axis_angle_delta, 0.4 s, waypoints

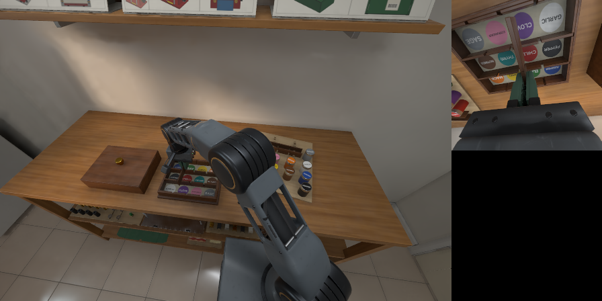R 423 401 996, 0 -1 -100, 4 100 -1, 4. Base. Camera 18 176 1569, 66 8 -75, 13 -99 0

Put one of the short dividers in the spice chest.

position: -1.3 3.4 -2.8; rotation: 0.23 0.03 0.97 2.1; gripper: 0.0
base: 0.0 0.0 0.0
